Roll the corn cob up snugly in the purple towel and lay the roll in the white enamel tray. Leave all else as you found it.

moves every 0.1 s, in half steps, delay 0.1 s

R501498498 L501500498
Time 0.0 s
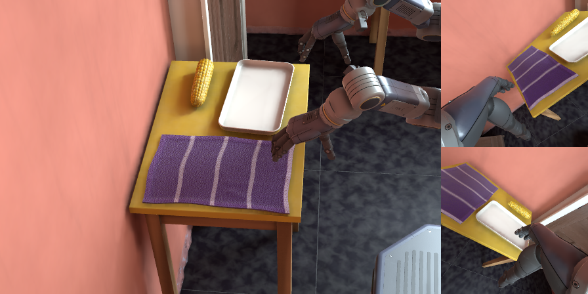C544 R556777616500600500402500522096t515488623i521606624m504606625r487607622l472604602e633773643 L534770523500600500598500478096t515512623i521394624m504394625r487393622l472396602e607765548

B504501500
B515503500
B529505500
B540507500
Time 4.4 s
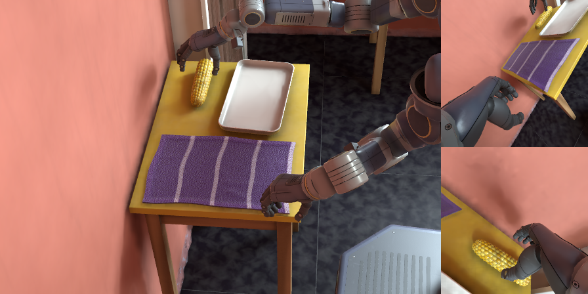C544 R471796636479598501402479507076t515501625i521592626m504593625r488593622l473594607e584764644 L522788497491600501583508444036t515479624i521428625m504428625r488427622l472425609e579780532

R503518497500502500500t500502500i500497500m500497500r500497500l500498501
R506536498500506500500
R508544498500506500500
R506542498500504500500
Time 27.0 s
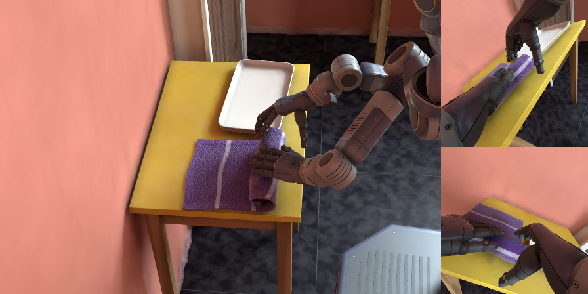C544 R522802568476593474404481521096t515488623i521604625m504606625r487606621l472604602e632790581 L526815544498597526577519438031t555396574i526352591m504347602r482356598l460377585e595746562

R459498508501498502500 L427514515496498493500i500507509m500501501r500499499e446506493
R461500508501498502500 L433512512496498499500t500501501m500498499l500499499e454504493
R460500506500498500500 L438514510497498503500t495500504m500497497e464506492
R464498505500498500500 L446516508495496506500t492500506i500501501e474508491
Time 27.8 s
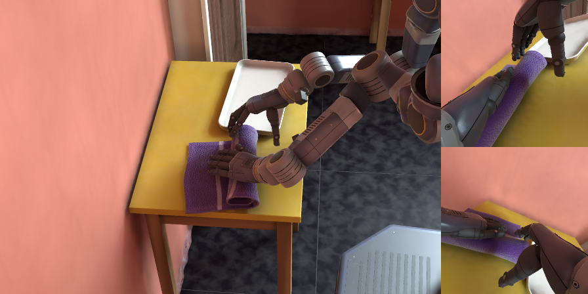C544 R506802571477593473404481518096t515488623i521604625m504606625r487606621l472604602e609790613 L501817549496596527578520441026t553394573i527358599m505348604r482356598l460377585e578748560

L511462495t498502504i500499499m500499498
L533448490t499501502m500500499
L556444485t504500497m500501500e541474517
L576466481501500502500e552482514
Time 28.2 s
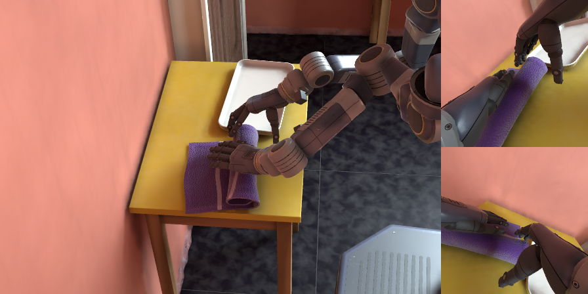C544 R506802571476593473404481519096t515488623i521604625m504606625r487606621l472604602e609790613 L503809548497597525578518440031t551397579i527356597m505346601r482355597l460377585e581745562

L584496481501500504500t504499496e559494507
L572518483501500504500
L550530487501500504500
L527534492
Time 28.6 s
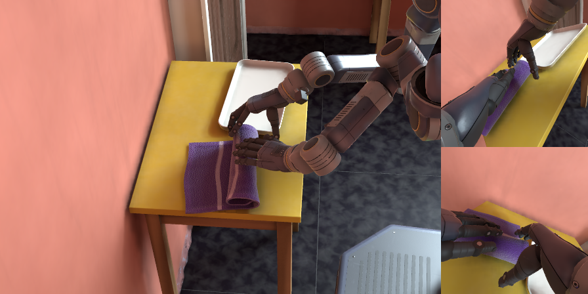C544 R507802571476593473404481519096t515488623i521604625m504606625r487606621l472604602e609790613 L520807545494597525578521441030t556396575i527356597m505347602r482355597l460377585e594743564

L507532496
R500500500500498500500 L485524500499500496500
R498500501 L464516507498500492500m499503505r500503504
R484500503500498500500 L445516510497500489500m499505507r500504506e448500499
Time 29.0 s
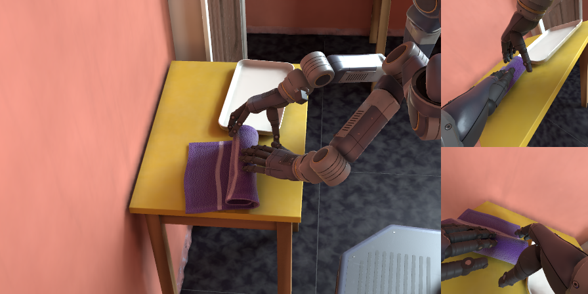C544 R507802571476593473404481518096t515488623i521604625m504606625r487606621l472604602e609790613 L521812544491596526578523441032t556396574i527356597m505343596r483352593l460376584e595746562

R468500503 L429516515496500487500m500507510l500502502e432496497
R458500506500498500500 L424520517493500485500m501508510r500504506e431498493
R456498505 L423522515493500485500i500506507m502508509l500501501e432500489
R456498507500498500500 L425520514494498487500i501508510m502506507r500502502e433496487
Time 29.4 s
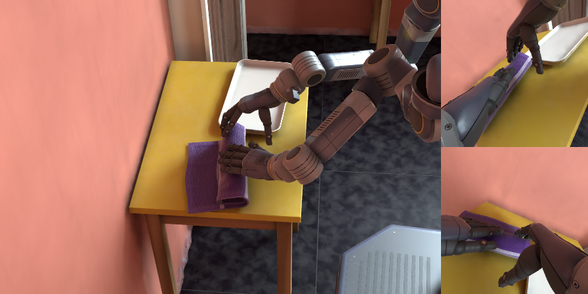C544 R501802572477593473403481517096t515488623i521604625m504606625r487606621l472604602e602787618 L507813547495596526579520442033t556396574i526351589m503344600r482355598l460378585e583746561

R456498507500496500500 L427518514i501509511m501505505r500502502l500499500
R458496506 L431514512496500499500i501507509m501502501r500502501
R460496506 L436516509497500503500i501505506m500498497r500496495
R464500505 L445516506497498505500t497501504i500502502m500495495e466506483
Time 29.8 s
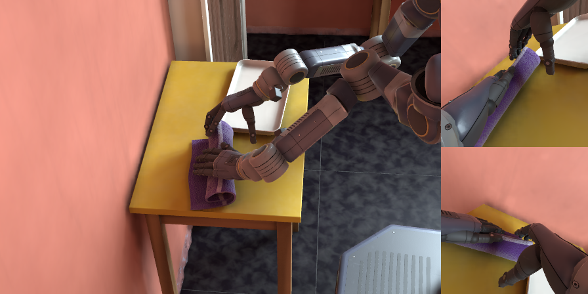C544 R491802574478594472403481515096t515488623i521604625m504606625r487606621l472604602e592783623 L490816550499597526581516443025t558395571i527359600m505352608r483361604l460377585e571747558

R470500505501498502500 L456516505495498506500r500494493e476502489
R484500503 L472504504t496502507i500497497
L487488504t497503507i500496496
L501476502t498503507i500496496
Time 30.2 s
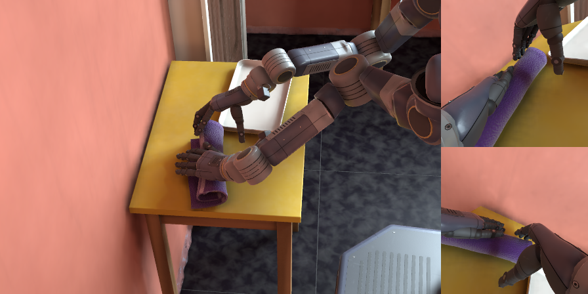C544 R484802575478593472403481513096t515488623i521604625m504606625r487606621l472604602e587780624 L480816551494596527581521445026t556394571i527360601m505347602r483359602l460377585e565747555

L512466498
L536452493m500500499e525474522
L559448489t501500500e542472527
L578466487499500502500t502500498e557486525
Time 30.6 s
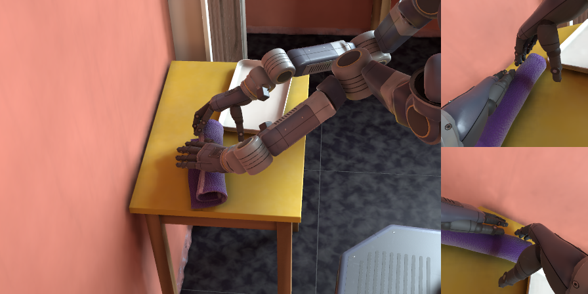C544 R484802575478593472403481514096t515488623i521604625m504606625r487606621l472604602e587780624 L483809551495597525581519444031t554398578i527356597m505347603r483358602l460377585e568743558

L586492487t501499498e564500518
L574514488501500502500t501499497
L552528491501502502500
L527534494501502502500r499497496
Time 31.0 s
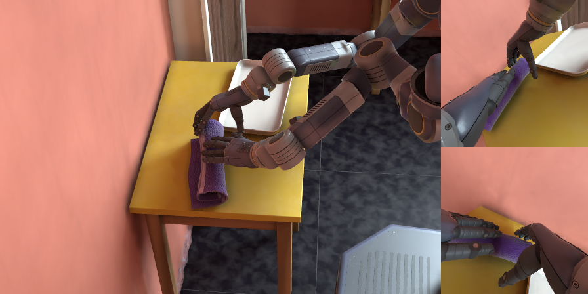C544 R484802575478593472403481514096t515488623i521604625m504606625r487606621l472604602e587780624 L500806548492597525581520444030t555397576i527356597m505347602r483358602l460377585e581743562

L511532497500500500500r499497496
L506524498m499501502r499501500
Lr499501500
Lm499504506r499502500l500501500
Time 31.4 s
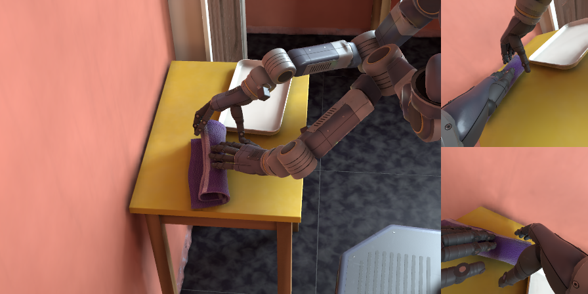C544 R484802575477593472403481514096t515488623i521604625m504606625r487606621l472604602e587780624 L503811548489596526580524444031t556396574i527356597m505344598r483353595l460377585e585746562

L501512498m499505506l500500499
Lm498506507r499503502l500500499
Lr499504503l499501500
Lm498508509r498503503l499501499
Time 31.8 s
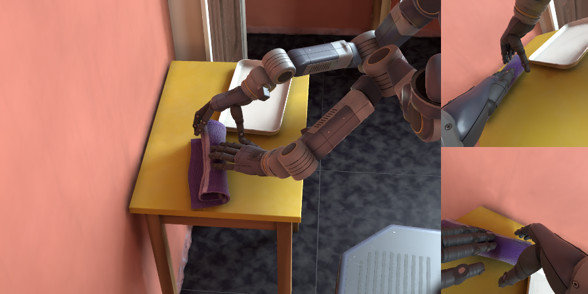C544 R484802575478593472403481514096t515488623i521604625m504606625r487606621l472604602e587780624 L503811548489596526579524444032t556396574i527356597m505343598r483353593l461377586e585747561

Ll499501499
Lm498509510r499502503l500501498
Lm498509510r499502504l500500497
Lm498510511r499503505l499498494
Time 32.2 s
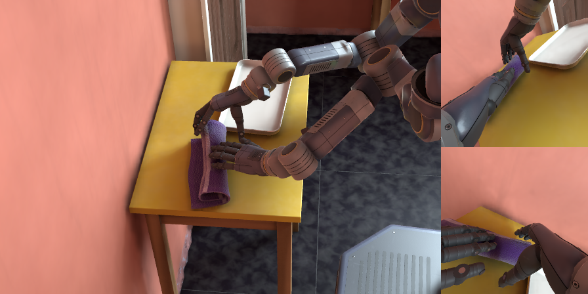C544 R484802575477593472403481514096t515488623i521604625m504606625r487606621l472604602e587780624 L503811548489596526579525444031t556396574i527356597m505344599r482353594l460378585e585747561

Lr500506507l499497495
Lm498511512r500506507l499496495
Lm498511512r500506507l500501503
Lm498511512r500506507l501502505
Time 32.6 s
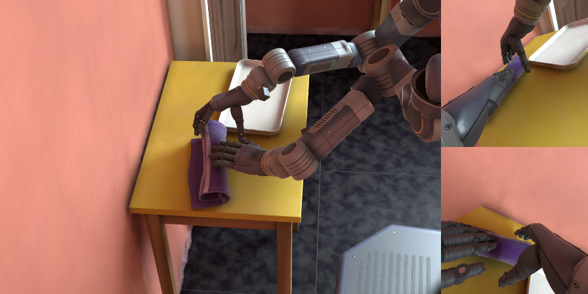C544 R484802575477593472403481514096t515488623i521604625m504606625r487606621l472604602e587780624 L503811548488596526579525444031t556396574i527356597m505345600r482354596l459374579e585747561

Lm497511512
Lm497512512r500506507
Ll500501501
Ll500501501
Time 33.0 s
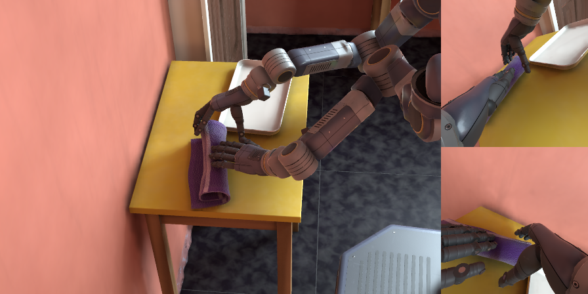C544 R484802575477593472403481514096t515488623i521604625m504606625r487606621l472604602e587780624 L503811548488596527579525444030t556396574i527356597m505346601r482355597l460377584e585747561

hold
hold
Lm497512511
Lm496512511r501505506
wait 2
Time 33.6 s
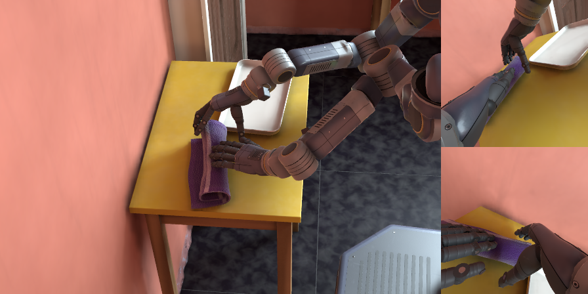C544 R484802575477593472403481514096t515488623i521604625m504606625r487606621l472604602e587780624 L503810548488596527579526444030t556396574i527356597m505347602r482355598l460377585e585747561

Lm496511511
Lr500505505
hold
Lm495511511
hold
Lr501505505
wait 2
Lr501505505
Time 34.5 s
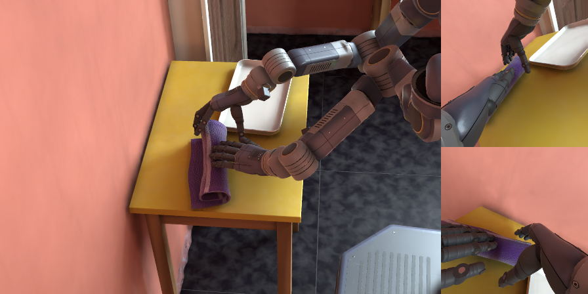C544 R484802575477593472403481514096t515488623i521604625m504606625r487606621l472604602e587780624 L503810548488596527579526444030t556396574i527356597m505346602r482355597l460377585e585747561

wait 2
R492500500500490500500 L490514501497494489500
R484500501500480500500 L473516506497490489500m495512511e474482504
R474500504500484500500 L455516509494486487500e463476503
R466500504 L443518511495484485500e454478499
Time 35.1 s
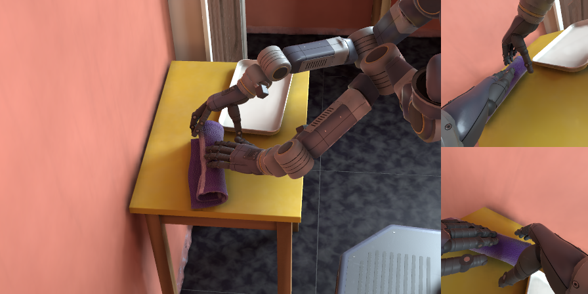C544 R482802575480593470402481505096t515488623i521604625m504606625r487606621l472604602e585778626 L499811549487596527582525448030t556396574i527356597m503346601r482356598l460377585e583746562

R461498503500496500500 L438520508495488485500i500500499m497512512e444482494
R459498504500496500500 L435520507495494485500m499511511r501502503e435488486
R460498506500496500500 L434518503496496487500i500503503r501500501e432490481
R460498506 L434516503497496489500i501504505m501505505r500497497
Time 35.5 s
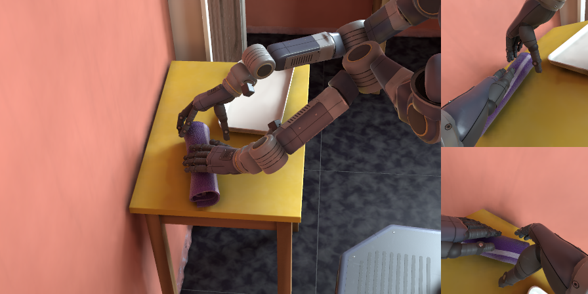C544 R473802576482594470402481501096t515488623i521604625m504606625r487606621l472604602e578773628 L484813551492597525587519455028t556396574i526354593m500354609r483359602l460377585e573742560

R460498506498498501500 L438514502497498489500i501504506m502501501r500497496
R464498505498496501500 L442510501498498492500i501504505m503498499
R468498505 L452510500498498494500m503496497r500498498
R476500503e477480499 L465510500i500503502m502493493
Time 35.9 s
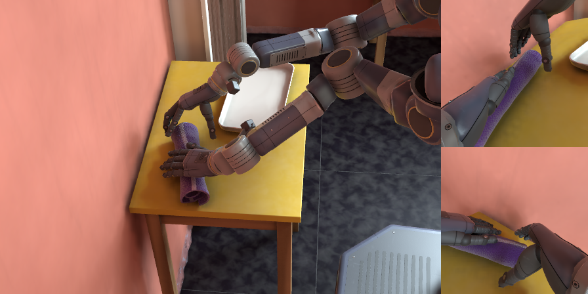C544 R465802577483593468402481499096t515488623i521604625m504606625r487606621l472604602e571768627 L471815552496597525589514457025t557396572i527358598m503354610r483356598l460377585e561742556

R488500502 L475498501t498501503i500500499e476490489
L485484500495500497500t498501504i500498498m501495494e484482496
L493474496t498501504e490480501
L498464486t499501503m500498498
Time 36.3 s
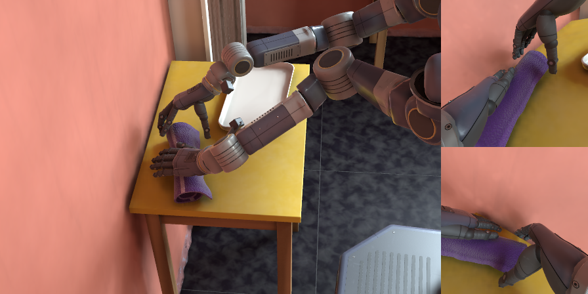C544 R462802578482593468402481499096t515488623i521604625m504606625r487606621l472604602e568765627 L467813552498597524590512457028t556396574i527357598m504348603r483355597l460377585e555740553

L511456466
L521448446t500500499
L528446433
L531446428498502501500e487478498
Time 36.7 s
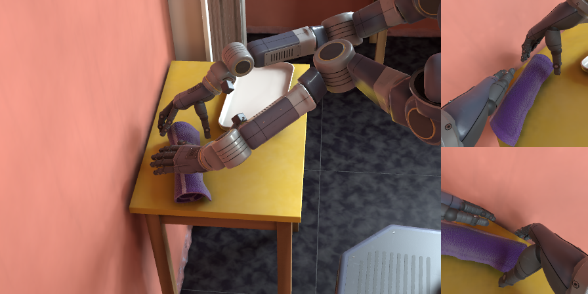C544 R462802578482593468402481499096t515488623i521604625m504606625r487606621l472604602e569765627 L469803543498597523590512457030t555396576i527357597m504346602r483355597l460377585e555736555

R512500492502500499500 L533452423495504506500
R523500485506500498500 L534460419494506508500
R517502468513500494500 L537470414489510512500e483510486
R505504448520502492500 L536476412486512515500e482518482
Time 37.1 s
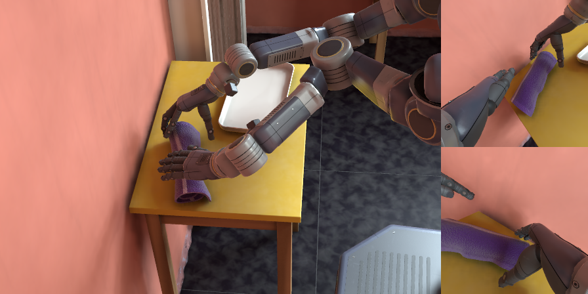C544 R465802576483594471402482499096t515488623i521604625m504606625r487606621l472604602e570766627 L476794526494598520587515454030t555397575i527357597m504346602r483355597l460377585e554734554

R499504434526502490500 L536480412486512517500e479522477
R500504431530504487500 L536484412486512517500e475526472
R499506434530504487500 L535484416486512517500e472526469
R496508439525502486500 L533486423486512517500e471524465
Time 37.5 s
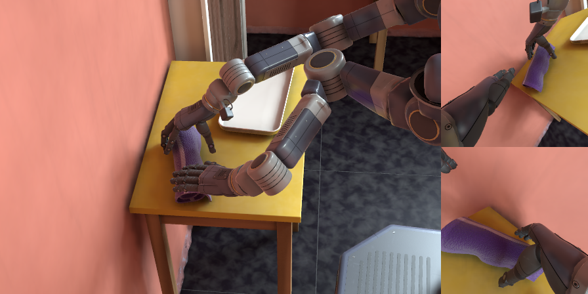C544 R465804563492599491400492498096t515488623i521604625m504606625r487606621l472604602e560761618 L484789506482598510580520444030t555397575i527357597m504346602r483355597l460377585e549738550

R492510459515500481500 L526488442489510512500
R487512479506500477500 L518492461493506506500
R489512491501500481500 L509496481497502503500
R492508494498500488500
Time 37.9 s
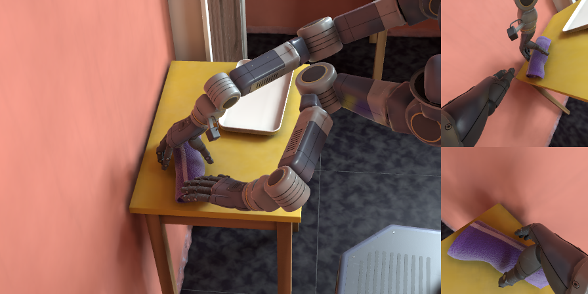C544 R463807555507600501400507498096t515488623i521604625m504606625r487606621l472604602e551752603 L488787495474597504575523437030t555397575i527357597m504346602r483355597l460377585e544742544

hold
hold
R502498501500500500500
R502500501
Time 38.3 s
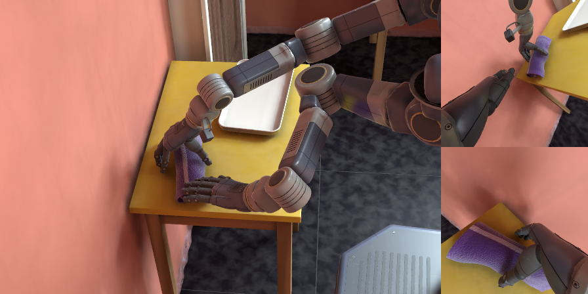C544 R462808555510599500401510498096t515488623i521604625m504606625r487606621l472604602e549750599 L488787494474597504575522438030t555397575i527357597m504346602r483355597l460377585e544743543

hold
hold
hold
L502498501
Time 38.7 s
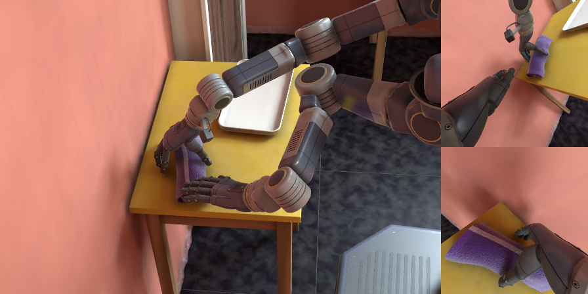C544 R462808555511599500401511498096t515488623i521604625m504606625r487606621l472604602e549749599 L488787494474597504575522438030t555397575i527357597m504346602r483355597l460377585e544743543

R505498503
L502498501
R502498501 L502498501
hold
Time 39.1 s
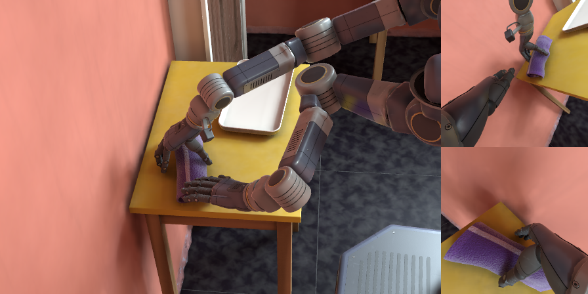C544 R462808555510599500401510498096t515488623i521604625m504606625r487606621l472604602e549750599 L488787495474597504575522438030t555397575i527357597m504346602r483355597l460377585e544743543

hold
hold
hold
hold
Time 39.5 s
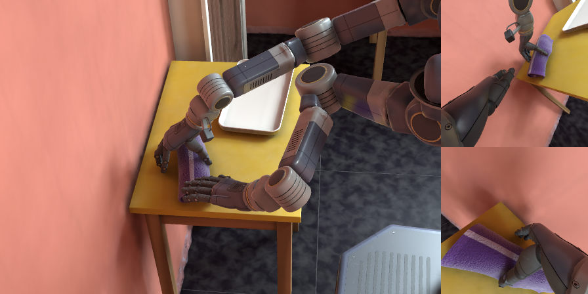C544 R462808555511599500401511498096t515488623i521604625m504606625r487606621l472604602e549750599 L488787495474597504575522438030t555397575i527357597m504346602r483355597l460377585e544743543

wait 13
Rt500501500
hold
Rt500502500
Rt500503500
Rt500504501
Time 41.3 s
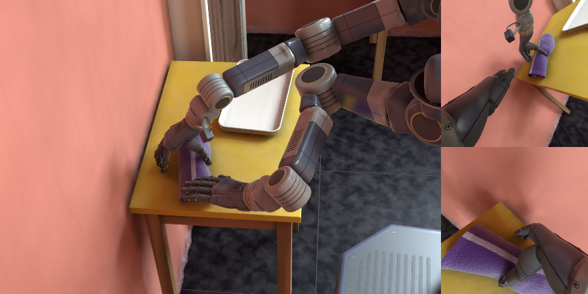C544 R462808555511599500401511498096t515489623i521604625m504606625r487606621l472604602e549750599 L488787495474597504575522438030t555397575i527357597m504346602r483355597l460377585e544743543

hold
Rt500502500
hold
R502498501
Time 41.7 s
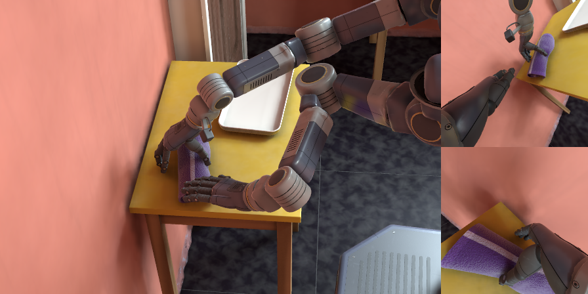C544 R462808555511599500401511498096t515491623i521604625m504606625r487606621l472604602e549750599 L488787495474597504575522438030t555397575i527357597m504346602r483355597l460377585e544743543

hold
hold
Rt500501501
hold
